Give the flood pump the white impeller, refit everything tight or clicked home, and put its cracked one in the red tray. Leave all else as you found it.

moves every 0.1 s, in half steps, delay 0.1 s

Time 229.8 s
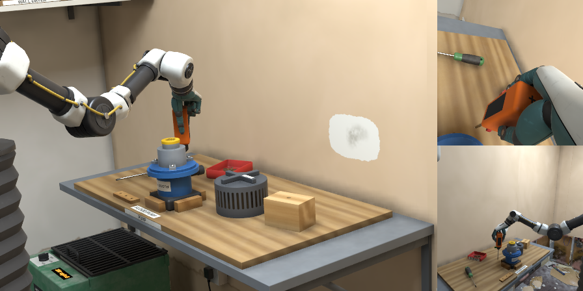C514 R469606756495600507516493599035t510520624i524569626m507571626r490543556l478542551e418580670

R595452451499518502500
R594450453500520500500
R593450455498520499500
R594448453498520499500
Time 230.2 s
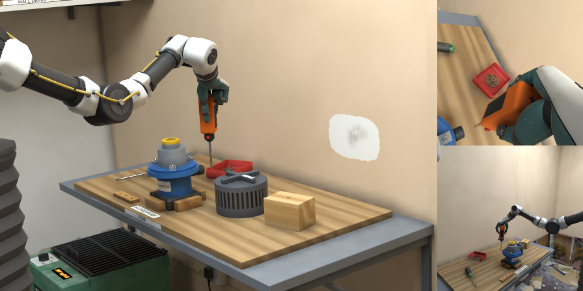C514 R489598746496600508528494596035t513520624i523570626m507571626r490543556l478542551e429572667

R595448451498518499500
R593450450498518499500t505543484
R589454448498518499500
R574468435498518499500
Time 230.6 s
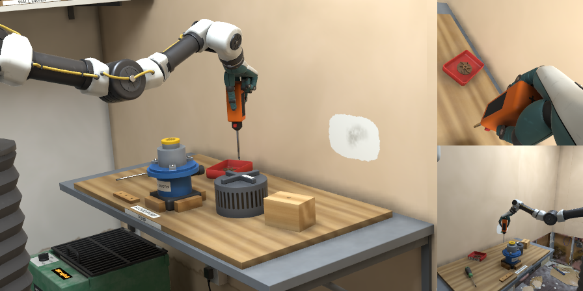C514 R509589737496600507541496591035t512520624i523570626m507571626r490543556l478542551e438559666

R556484416498520499500
R540502397498520499500
R533508388498520499500
R531510384497518501500
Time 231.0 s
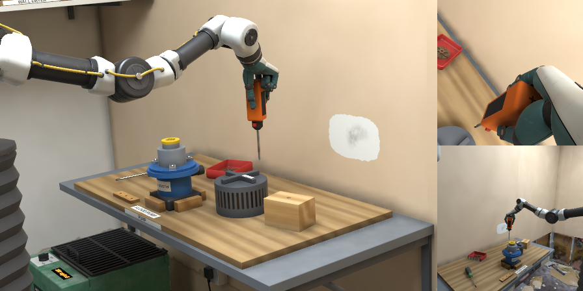C514 R521588719497600506552497585035t511520624i523570625m507571626r490543556l478542551e444557658

R532510387499518502500
R531512389499518502500
R530512391497518501500
R531510389497518501500
